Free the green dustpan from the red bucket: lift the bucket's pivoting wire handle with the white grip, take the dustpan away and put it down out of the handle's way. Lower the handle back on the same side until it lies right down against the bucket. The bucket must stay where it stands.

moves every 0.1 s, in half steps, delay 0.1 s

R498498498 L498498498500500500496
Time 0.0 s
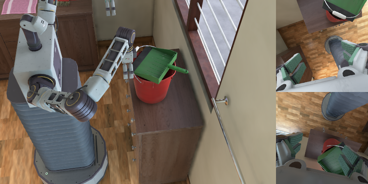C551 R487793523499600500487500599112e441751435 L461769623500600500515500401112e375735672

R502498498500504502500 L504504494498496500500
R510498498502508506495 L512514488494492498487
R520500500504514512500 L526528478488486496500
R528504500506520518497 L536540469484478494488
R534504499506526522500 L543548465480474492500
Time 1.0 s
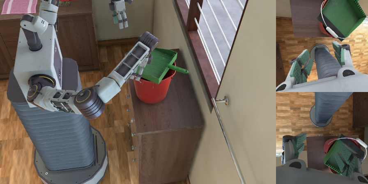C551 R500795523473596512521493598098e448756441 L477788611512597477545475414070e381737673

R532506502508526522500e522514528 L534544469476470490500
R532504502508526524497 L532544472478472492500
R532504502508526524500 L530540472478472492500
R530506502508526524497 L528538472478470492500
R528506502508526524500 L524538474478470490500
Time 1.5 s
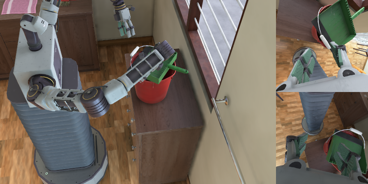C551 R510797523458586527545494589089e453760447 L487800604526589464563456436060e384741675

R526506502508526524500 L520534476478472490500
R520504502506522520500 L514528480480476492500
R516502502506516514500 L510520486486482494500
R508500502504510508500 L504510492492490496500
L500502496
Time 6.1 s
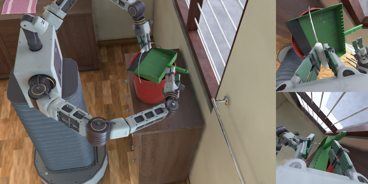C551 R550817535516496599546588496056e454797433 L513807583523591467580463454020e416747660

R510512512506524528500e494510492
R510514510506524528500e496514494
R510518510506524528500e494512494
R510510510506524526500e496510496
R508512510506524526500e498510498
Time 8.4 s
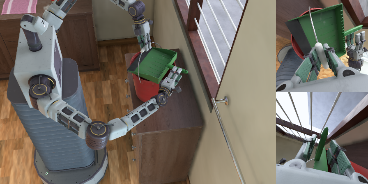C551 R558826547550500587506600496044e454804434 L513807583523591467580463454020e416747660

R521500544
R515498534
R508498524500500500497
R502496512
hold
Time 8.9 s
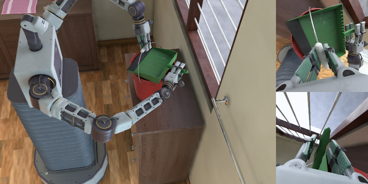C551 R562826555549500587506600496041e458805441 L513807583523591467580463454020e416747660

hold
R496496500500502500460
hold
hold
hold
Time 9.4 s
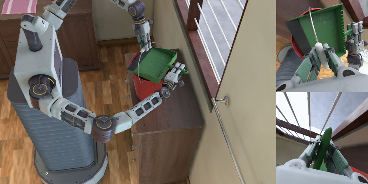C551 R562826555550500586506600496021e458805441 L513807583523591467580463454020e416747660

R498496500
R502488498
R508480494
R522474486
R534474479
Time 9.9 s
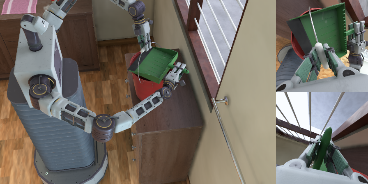C551 R565824554550500587507600495021e459803442 L513807583523591467580463454020e416747660

R544476473502500502500
R546482473
R548488469502502504500
R548488471
R546492471
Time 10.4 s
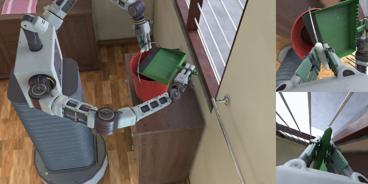C551 R577820547550500587506600496021e461799447 L513807583523591467580463454020e416747660

R542490475e519494552
R534492479
R522490486
R508498492 L496498500
hold
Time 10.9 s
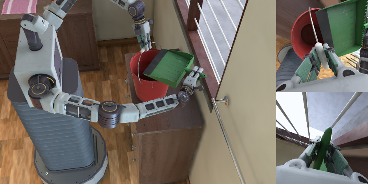C551 R586820542550500587506600496021e464797456 L513807583523591467580463454020e416746660

R496494498
hold
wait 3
R494496498
hold
hold
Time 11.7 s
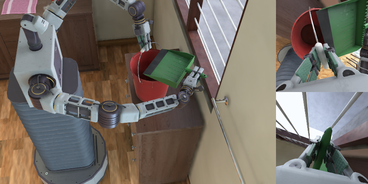C551 R586820541550500586506600496021e464797456 L513807583523591467580463454020e416746660

hold
R506494490
R516494474502502502500
R519492444500508502500
R519490418500514500500
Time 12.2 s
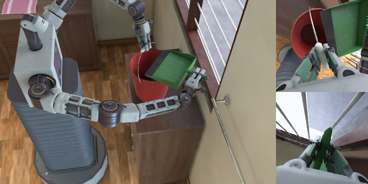C551 R589819537551500586506600496021e465797457 L513807583523591466580463454020e416746660

R512484396500518500500
R504486390500520502500
R496486390500520502500e475490440
R494490390500520502500e469494442
R492496392500522502500e469504444
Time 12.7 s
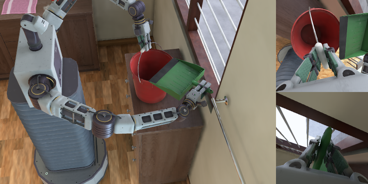C551 R592817510565501576506600493021e459796442 L513807583523591467580463454020e416746660

R490504394500524500500e465508447
R488518398502524500500e465520453
R487534404502524502500e465530459
R485558424502520502500e474546472
R485568448502516502500e482554486
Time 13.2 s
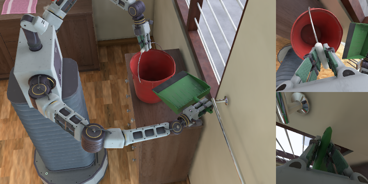C551 R590823483580501560505600491021e448799426 L513807583523591467580463454020e416747660

R486584474502514502500e492562500
R486588492504512502500e496568510
R484596506502508502500e498570518
R482598512502506500500e502570526
R482602518502506500500e502568532
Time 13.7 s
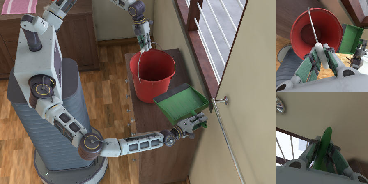C551 R587846478586502551503600491021e443815423 L513807583523591467580463454020e416747660

R484602520502506502500e505566538
R484602524502506502500e507562544
R486600522e509556550
R486596518502504502500e511550552
R488586514502504502500e513542552
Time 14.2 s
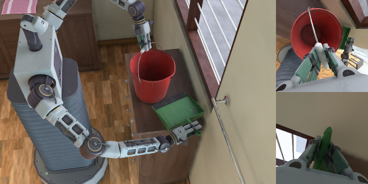C551 R584877483588501547503600491021e443835434 L513807583523591467580463454020e416747660

R492568510e515532550
R494552506502502502500e517522544
R494534504502502502500e515516534
R494524504e512512530
R496514502e512506526
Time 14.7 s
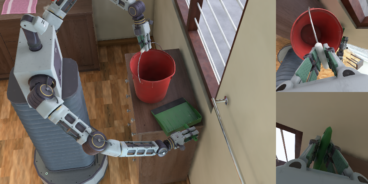C551 R583891484589501545503600491021e444841442 L513807583523591467580463454020e416747660

R496506502e512504522
R496502502e510504516
Re510502512
hold
hold
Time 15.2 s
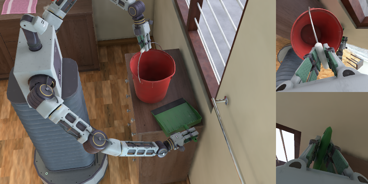C551 R583892484589501545503600492021e445841444 L513807583523591467580463454020e416747660

R496494502502500502500
hold
hold
hold
R496494502502500500518 L486502508500500502500
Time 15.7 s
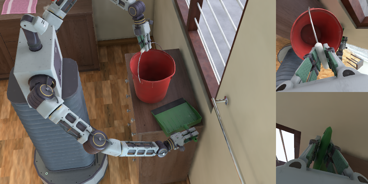C551 R583892484589501545503600493021e445841443 L513807583523591467580463454020e416747660

R496496502500500498500 L474508514
L462518523502500502500
R492496500 L454526527502500504500
R480498492498502500500 L452534529502500504500
R462500483 L454540527502500504500
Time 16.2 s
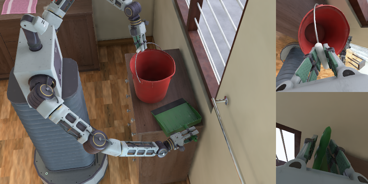C551 R583892484589500545504600492039e445841443 L506812588521592467581465453020e412747664

R442500473 L458544521504502504500
R425496463 L464542517504502506503
R415494459500498500503 L474538512
R413488459500498500508e441484431 L482536510502500504521
R417482461e443476435 L490534506
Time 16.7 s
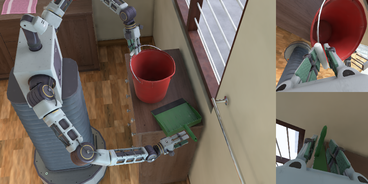C551 R563892475589501545503600491047e428841423 L497825592517594470582469452031e408750670

R423474465500500498503e447472443 L498532502500500500521
R446466477 L502532500
R468464486 L502530498500500500510
R488474496 L500530500
L500528500500498500506
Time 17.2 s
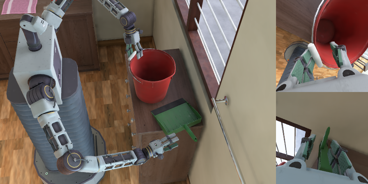C551 R551885469590501545503600491050e418835413 L497833592517594470582470452060e410752670

L500526500
R496496502 L500524500500500500513
L498516502
L494508506500500498513
L492502508
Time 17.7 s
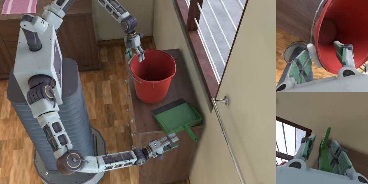C551 R552885469589501545504600491050e418834412 L498839592517594470582470452081e412754669

L492496506498500500500
L492484506
L492468506500500500500
L490446506
L492428506
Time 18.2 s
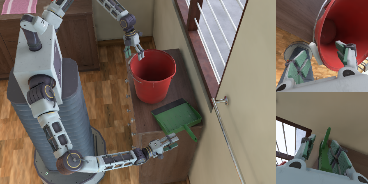C551 R552885469589501545504600491050e418834412 L496836593517594470582469452087e410753671

L498418504
L506414502e498488492
L514418498
L518426498
L518442496
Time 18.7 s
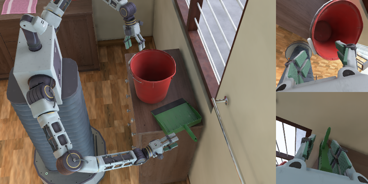C551 R551885469589501545504600491050e418834412 L498815593517594470582469452087e406749670

L514456496
L506478500
L498490502
hold
hold
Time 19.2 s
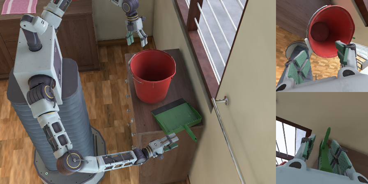C551 R551885469589501545504600491050e418834412 L501808593517594470582470452087e407747667

hold
L498498502
R498496502
R500496502
hold
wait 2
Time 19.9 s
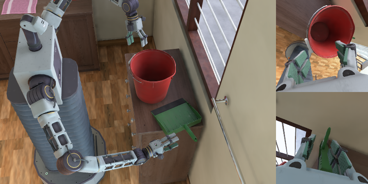C551 R552885469589501545504600491050e418834412 L501808593517594470582469452087e407747667

hold
hold
hold
hold
hold
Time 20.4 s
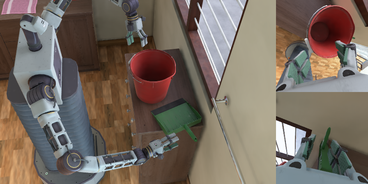C551 R552885469589501545504600491050e418834412 L501808593517594470582469452087e407747667

hold
hold
hold
hold
hold
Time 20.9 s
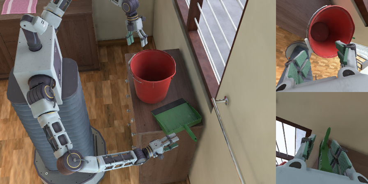C551 R552885469589501545504600491050e418834412 L501808593517594470582469452087e407747667

done
